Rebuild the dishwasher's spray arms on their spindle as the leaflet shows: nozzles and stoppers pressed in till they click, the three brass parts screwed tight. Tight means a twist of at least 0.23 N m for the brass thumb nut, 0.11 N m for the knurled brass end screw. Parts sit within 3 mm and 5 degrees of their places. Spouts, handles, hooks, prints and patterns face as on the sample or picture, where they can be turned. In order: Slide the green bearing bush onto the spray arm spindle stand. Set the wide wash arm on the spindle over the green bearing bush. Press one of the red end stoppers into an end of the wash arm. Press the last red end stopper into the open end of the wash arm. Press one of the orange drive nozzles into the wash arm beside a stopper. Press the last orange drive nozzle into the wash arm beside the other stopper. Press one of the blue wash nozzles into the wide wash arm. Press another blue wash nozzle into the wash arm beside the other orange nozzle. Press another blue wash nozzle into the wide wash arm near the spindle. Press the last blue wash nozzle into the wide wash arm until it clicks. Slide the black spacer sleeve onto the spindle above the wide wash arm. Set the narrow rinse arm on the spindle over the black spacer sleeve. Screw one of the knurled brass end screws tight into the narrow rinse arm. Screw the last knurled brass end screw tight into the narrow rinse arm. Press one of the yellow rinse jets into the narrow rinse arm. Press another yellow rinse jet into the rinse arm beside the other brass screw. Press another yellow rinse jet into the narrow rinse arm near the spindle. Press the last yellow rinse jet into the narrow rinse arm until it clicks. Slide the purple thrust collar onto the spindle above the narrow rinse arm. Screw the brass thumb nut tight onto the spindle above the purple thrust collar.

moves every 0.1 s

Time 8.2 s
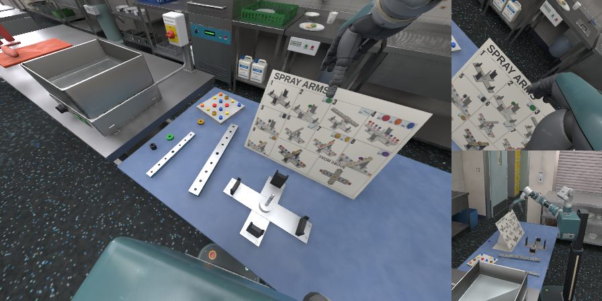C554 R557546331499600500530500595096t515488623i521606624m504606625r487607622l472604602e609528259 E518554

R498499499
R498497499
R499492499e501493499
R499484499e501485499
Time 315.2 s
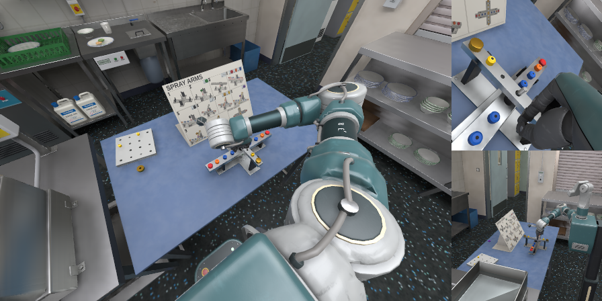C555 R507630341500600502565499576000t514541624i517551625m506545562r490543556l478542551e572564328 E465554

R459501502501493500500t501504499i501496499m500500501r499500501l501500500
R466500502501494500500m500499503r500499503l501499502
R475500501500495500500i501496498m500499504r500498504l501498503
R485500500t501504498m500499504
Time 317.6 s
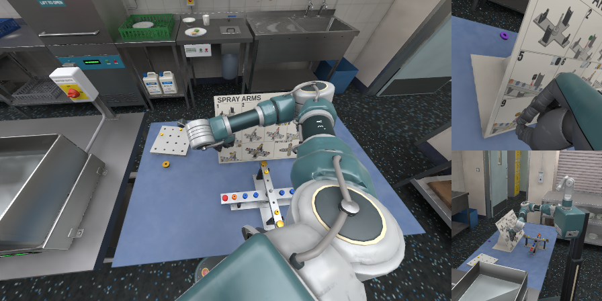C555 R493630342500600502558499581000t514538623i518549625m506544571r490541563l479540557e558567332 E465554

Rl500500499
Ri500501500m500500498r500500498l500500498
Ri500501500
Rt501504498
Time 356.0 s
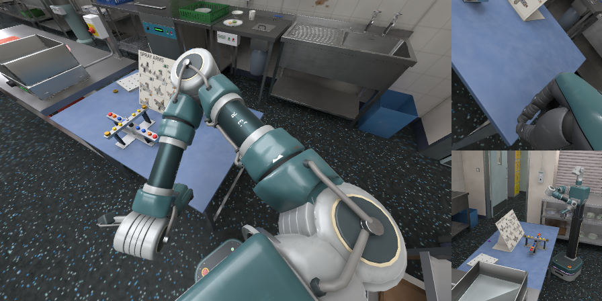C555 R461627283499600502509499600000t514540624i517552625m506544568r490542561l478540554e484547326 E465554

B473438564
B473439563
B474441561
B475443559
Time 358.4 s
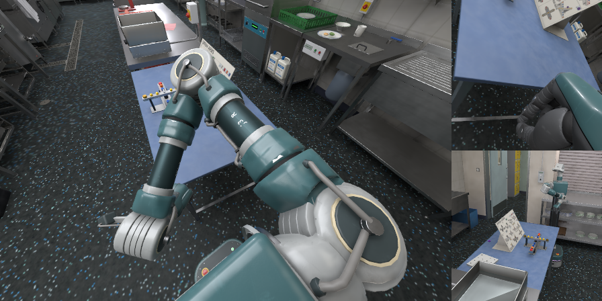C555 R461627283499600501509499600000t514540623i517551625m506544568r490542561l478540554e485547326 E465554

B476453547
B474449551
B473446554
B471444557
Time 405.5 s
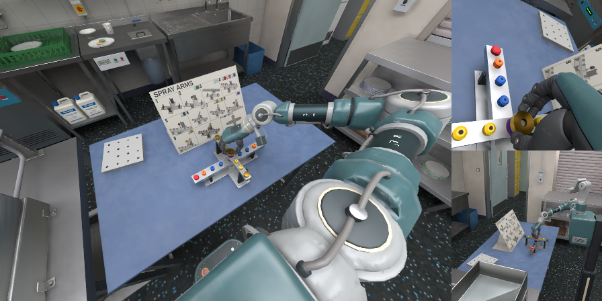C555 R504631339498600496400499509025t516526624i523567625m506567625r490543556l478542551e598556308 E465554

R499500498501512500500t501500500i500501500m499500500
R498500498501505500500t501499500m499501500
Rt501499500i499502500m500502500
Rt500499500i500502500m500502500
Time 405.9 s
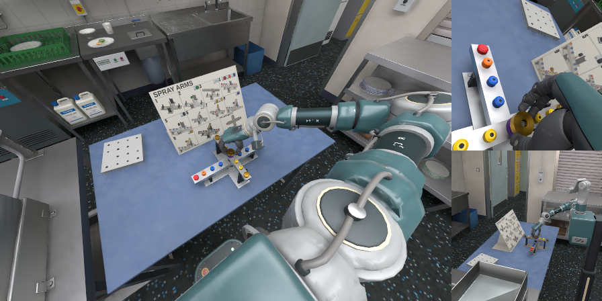C555 R503631338497600496402498520029t516524624i523568625m505568625r490543556l478542551e599556306 E465554

Rt500497500i500504500m500503500
Rt500495500i500505500m500505500r500498503l500500502
Rt499495500m501505500r500498506l500499503
R499500497t499497500r500498506l501497504
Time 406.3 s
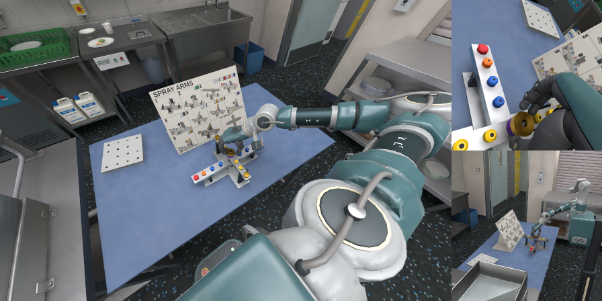C555 R503632338497600497402498520039t516520624i523573625m506573625r490541559l478541553e599556306 E465554

Rt499499500i501501500r500500502l501498505
Rr500500502l500500503
R499499498r500500502l500500503
Rr500499503
Rr500500502
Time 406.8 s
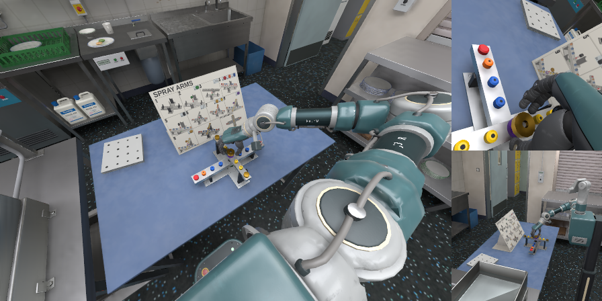C555 R503632338497600497402498520041t515519624i524574625m506575625r490540564l478539558e599556306 E465554

R499500498500496499500r500500502l501500501
R500500498500484499500
R500500499500471500500
R499499499500460500500
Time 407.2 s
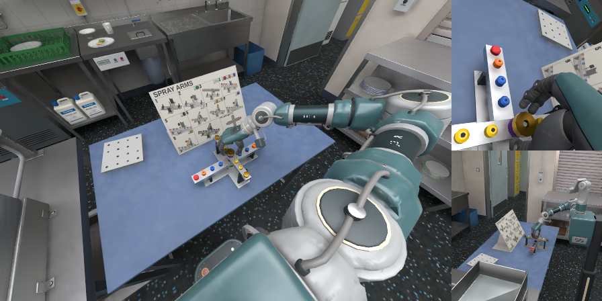C555 R503632338499600496400499505041t515519624i524574625m506575625r490540566l479539559e597556309 E465554

R498499499501454500500
R498499498500450501500e471502530
R498499498500448501500
R499498499501446500500
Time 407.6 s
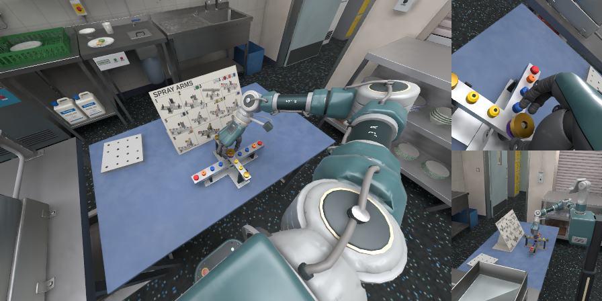C555 R503632338501600496424498435041t515519624i524574625m506575625r490540566l479539559e585557320 E465554

R500499498501446500500
R500499498500446500500e459501526
R500500498500446500500
R500500498501446499500
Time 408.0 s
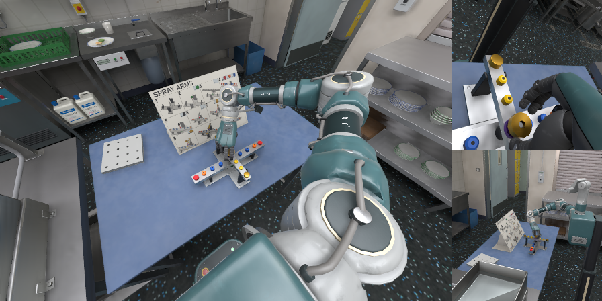C555 R504631338502600498491498400041t515519624i524574625m506575625r490540566l479539559e569558330 E465554

R500500498501446499500
R500500499501446500500e470495512
R500500499501446500500
R501499499501446500500
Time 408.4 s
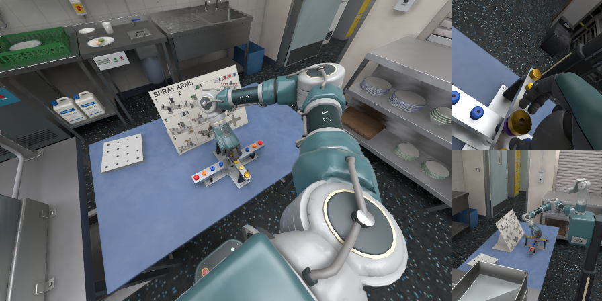C555 R504631338502600500563499423041t515519624i524574625m506575625r490540566l479539559e557556335 E465554

R500499498501447500500e482490506
R500500499500447500500e485485504
R500500499500446500500
R501500499500446500500
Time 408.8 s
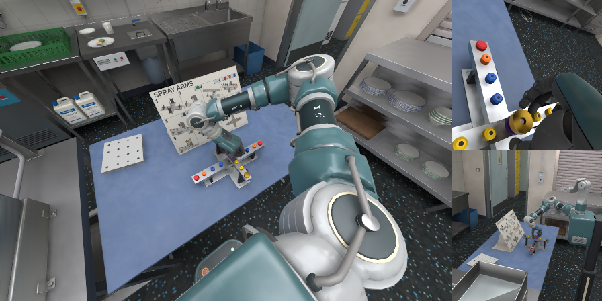C555 R504632338501600501599499489041t515519624i524574625m506575625r490540566l479539559e552553337 E465554

R501499499500447500500e508492497
R500499499500447500500
R500499499500447500500
R500499499500447500500
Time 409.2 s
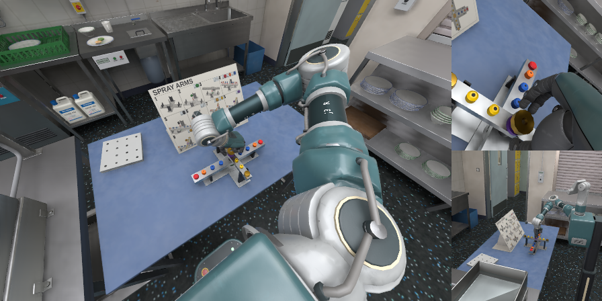C555 R504629338499600501584500554041t515519624i524574625m506575625r490540566l479539559e557547335 E465554

R500500498500447500500
R499500498500447500500e554512477
R499500499500446500500e564520466
R501500500500446500500
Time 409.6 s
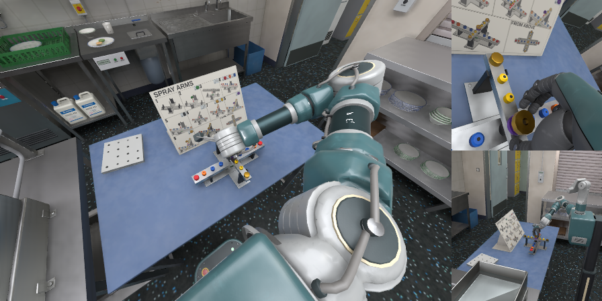C555 R503631338499600499514501599041t515519624i524574625m506575625r490540566l479539559e577553326 E465554

R501500499500447501500
R500498499501450501500
R500499500501453501500
R500499501500458501500
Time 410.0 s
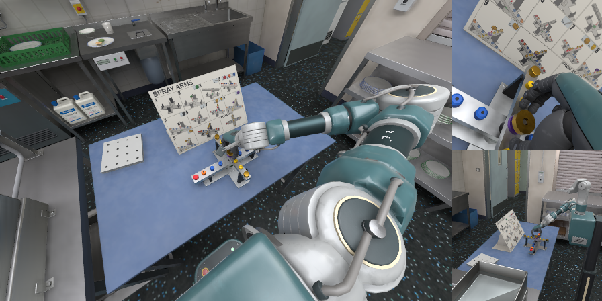C555 R503631338500600499444500583041t515519624i524574625m506575625r490540566l479539559e596556310 E465554

R500499501500465501500
R499499501500477501500t500505500i500495500m500495500
R499499500t500511500i500490500m500490500
R499499499500499500500t500504500i499499500m500498500
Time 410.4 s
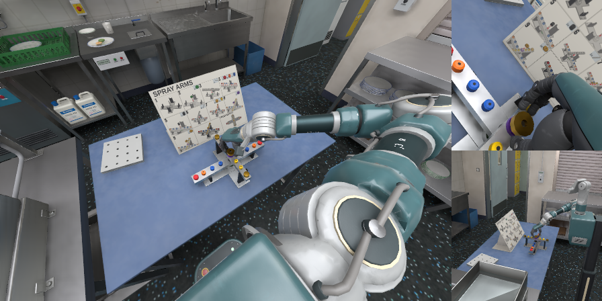C555 R503630338500600499419500559032t515523624i524570625m506570625r490540566l479539559e599556305 E465554

R500499498t501509498i499497499m500497499r500501498l500500498
Rt501515496i499496499m500496498r500500497
Rt501516496i499493499m500494498r500500497l501500497
Rt501516496i499493499m500493498r500500497
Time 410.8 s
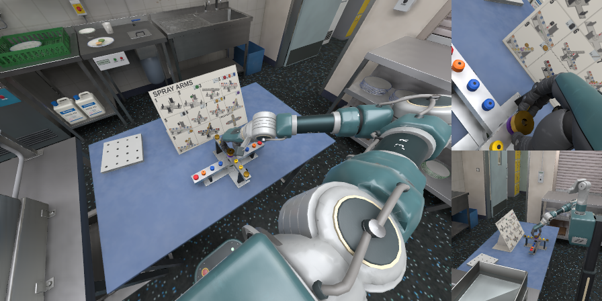C555 R503630338500600499419500559027t515526624i523568625m506568625r490540563l479539557e599556305 E465554

R498499499500507500500i499493498m500492498r500500497l501501498
R499500499500521500500r500500497l500500498
R499500499500534500500t502517496r500500497l500500498
R499500499500543500500m499493498l500500498
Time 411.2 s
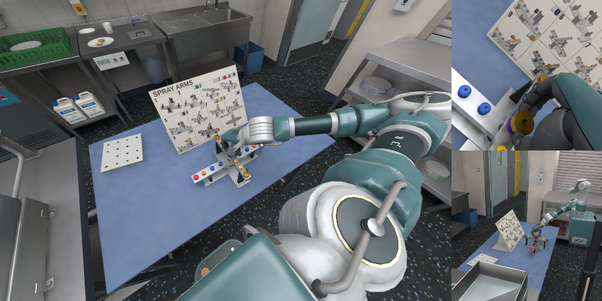C555 R503630338499600499432500574026t515526624i523567625m507568625r490540560l479540555e597556308 E465554

R499500499500548500500r500501497l500501498
R499500499500551499500
R499500499500553499500
R499500499500554499500r500501499l500501499
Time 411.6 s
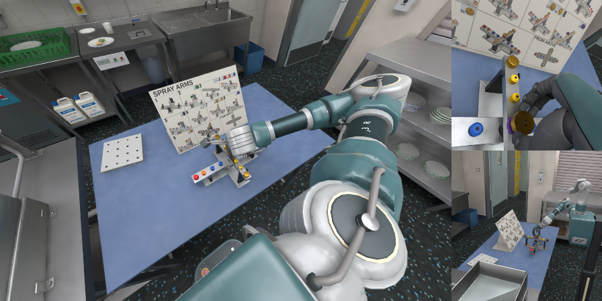C555 R503630338498600500504501600026t515526624i523567625m506568625r490541557l479540552e581555323 E465554

R500500499500554499500
R500499498500554499500
R500499498500554499500r499501499l500501499e459503518
R500500498499554499500e462490515
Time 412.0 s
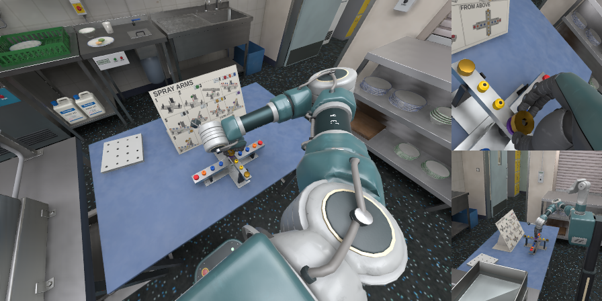C555 R504631339498600501572501569026t515527624i523568625m506568625r490542557l478542551e563558333 E465554

R500499498499554499500e467481512
R500499498500554499500
R500499498500553500500
R500499498500553500500
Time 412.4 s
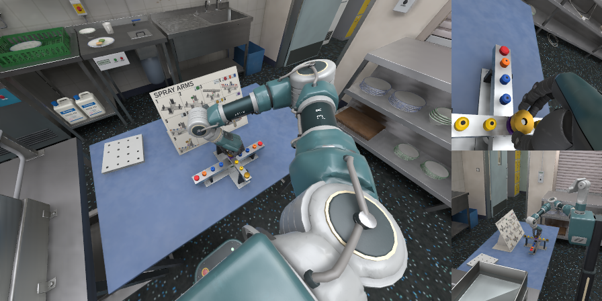C555 R504632339500600501600500500026t516527624i523568625m506568625r490542556l478542551e553556336 E465554

R500499498500553500500e502498500
R500499498500553500500
R500499498500553501500
R500499498500553501500
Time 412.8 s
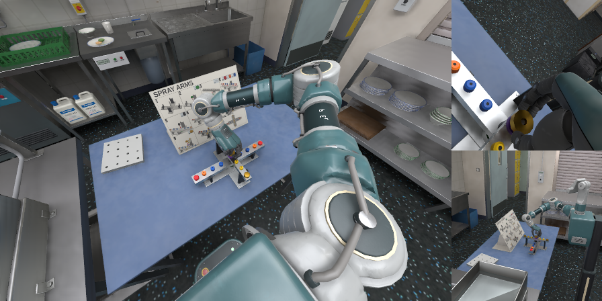C555 R504631339501600501572500430026t516527624i523568625m506568625r490542556l478542551e556556335 E465554

R500499497500553500500e523503492
R500500497500553500500
R500500497500553500500t500515495i499492498r500501500
R500500497500553501500
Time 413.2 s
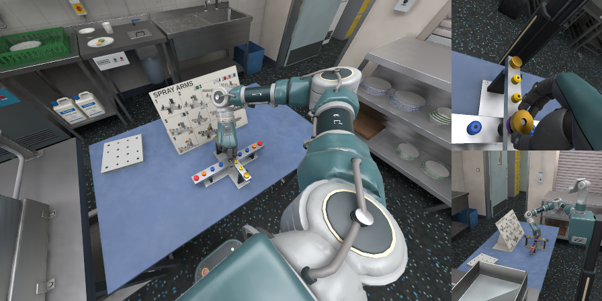C555 R504632338501600500513500401026t516527624i523568625m506567625r490542556l478542551e568557331 E465554

R499500497500553501500
R499499498500553501500
R499500498500552500500
R499500498501552500500
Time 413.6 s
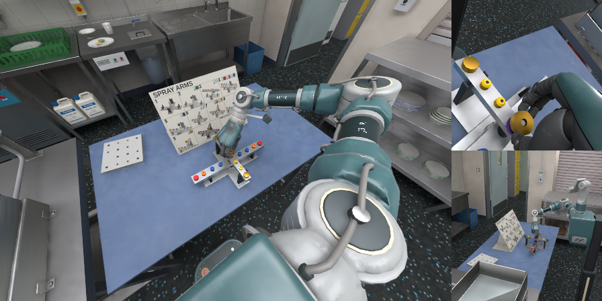C555 R504632338501600499433500426026t516526624i523567625m506567625r490543556l478542551e583557321 E465554

R499500498501552500500
R500500498500550500500
R500500499500547501500
R499500499500540500500
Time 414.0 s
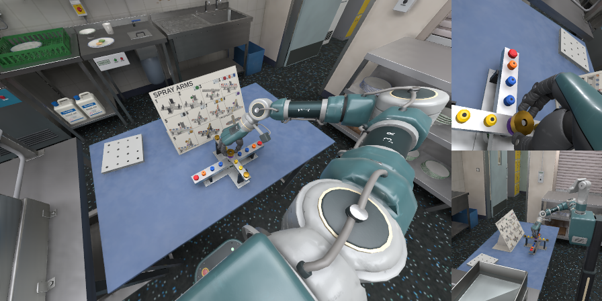C555 R504632338501600499402500480026t515526624i523567625m506567625r490543556l478542551e595556310 E465554

R499499498500531500500t500513497i500495499m500495498
R498499498500519500500t500505499i500498499m500498499
R498499498500510501500t500499500i500501500m500501500
Rt501499500
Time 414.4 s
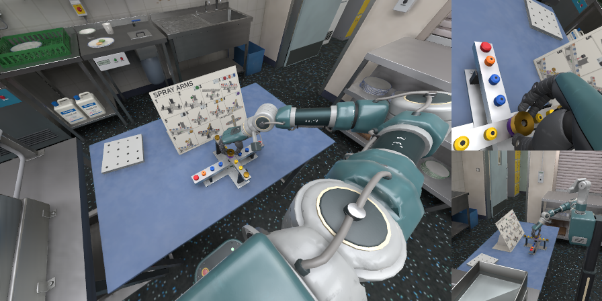C555 R503632338499600499402500519028t514524624i524567624m506568625r490543556l478542551e598556306 E465554

Rt501499500i500502500m500502500
Rt501499500i500503500m500503500
R499500498t501497500i500504500m500504500
Rt501497500
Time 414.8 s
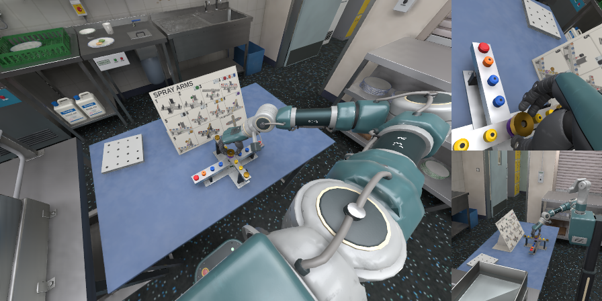C555 R503632338499600499402499520034t515522624i524570625m506571625r490543556l478542551e599556306 E465554

R499500498501498499500
R500500499501487499500i500502500m500502500r500498503l501498502
R500500499500474499500r500497504l500499503
R499500499499462500500m500502500r500498506l501498506
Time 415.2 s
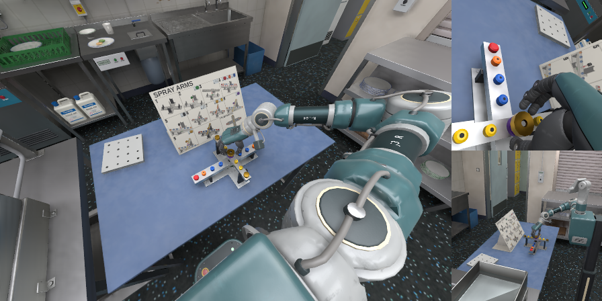C555 R503632338501600499400501502039t515520624i524573625m506573625r490541558l478541553e597556308 E465554

R499499499500455500500i500501500r500500504l500499504
R499499498500450501500i500501501r500500503
R499499498500448501500r500500502l500500502e469502530
R499499498500446500500r500500502
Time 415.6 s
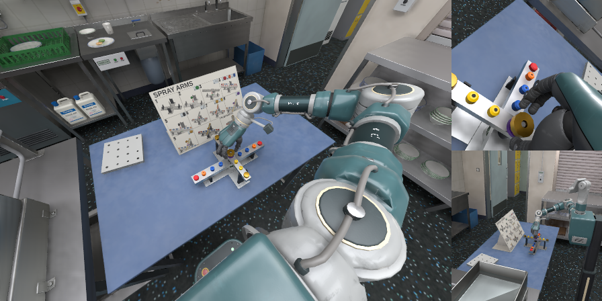C555 R504632338500600499422499438040t515520624i524574625m506574625r490540563l478540557e587558318 E465554

R499498499501446500500r500500502
R499499498500446500500r500500502l500500501
R500500498500446499500e460499524
R500500498501446499500
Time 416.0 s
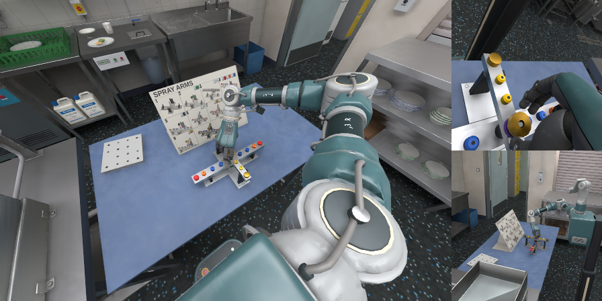C555 R504631338500600499478499402040t515520624i524574626m506575625r490540565l478540558e571558329 E465554

R500499499501446499500
R501500499501446499500l501499501
R501500499501446499500
R501500499500446500500e476495508
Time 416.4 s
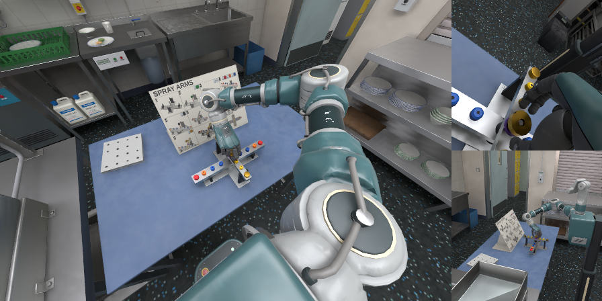C555 R504631338500600500552500415040t515519624i524574626m506575625r490540566l478539559e559557335 E465554

R500500499500446500500
R500500499501447500500e485487505
R500500499501447500500
R500499499501447500500e496486500
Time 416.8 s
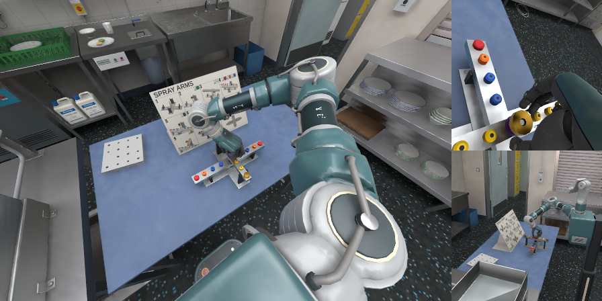C555 R504632338500600500597500476040t515519624i524574626m506575625r490540566l479539560e553553337 E465554

R500500499500447499500
R500499499500447499500
R500499499500447500500
R500500498500446500500
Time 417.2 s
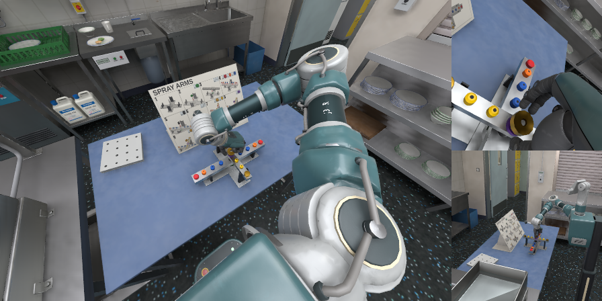C555 R504630339500600500581500558040t515519624i524574626m506575625r490540566l479539560e557548335 E465554

R500500498500446500500
R499500498500447501500e552509478
R499500499500447501500e561517469
R501500499501447500500
